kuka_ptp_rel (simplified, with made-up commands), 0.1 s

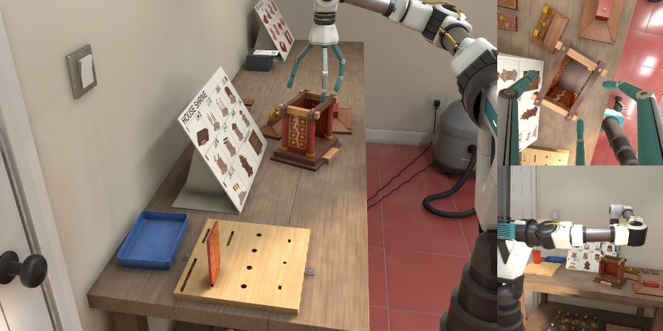R joints 133 85 -111 95 -86 107 28, 435 -500 200, 0 0 -100, -95 31 0, 133, tips 0 -102 197, 50 30 200, -51 30 200. Torso joints 290. Base. Camera 334 907 724, 20 -85 -49, -98 -22 -2

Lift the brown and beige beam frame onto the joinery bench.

PTP_REL {A1 -0.86, A2 0.40, A3 -0.25, A4 0.42, A5 -0.31, A6 -1.08, A7 0.00}
GRIP(133.6)
